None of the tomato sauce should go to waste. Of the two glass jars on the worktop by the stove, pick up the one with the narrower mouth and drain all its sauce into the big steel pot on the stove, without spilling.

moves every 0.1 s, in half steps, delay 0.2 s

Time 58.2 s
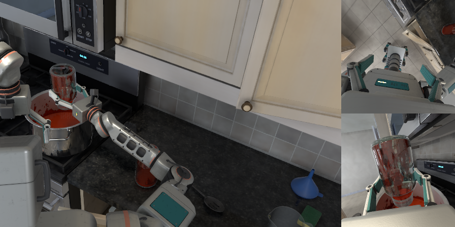C538 R413717558425491566566500575095e530745470 L409688446500600500598500518144e336651414

hold
hold
hold
hold
hold
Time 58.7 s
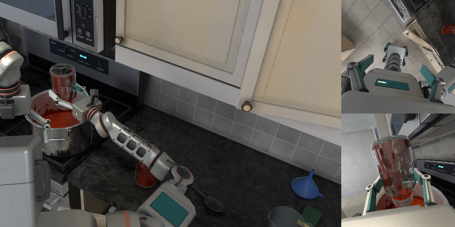C538 R413717558425491566566500575095e530745470 L409688446500600500598500518144e336651414

hold
hold
hold
hold
hold
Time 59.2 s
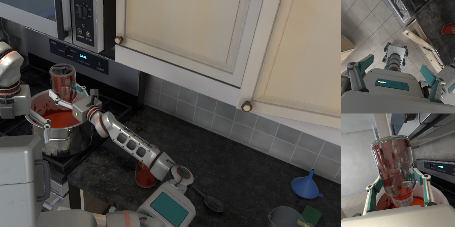C538 R413717558425491566566500575095e530745470 L409688446500600500598500518144e336651414

hold
hold
hold
hold
hold
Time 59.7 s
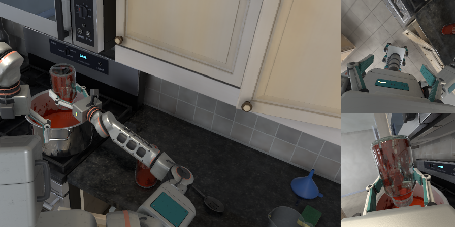C538 R413717558425491566566500575095e530745470 L409688446500600500598500518144e336651414

hold
hold
hold
hold
hold
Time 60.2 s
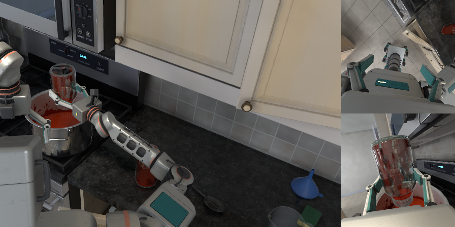C538 R413717558425491566566500575095e530745470 L409688446500600500598500518144e336651414

hold
hold
hold
hold
hold
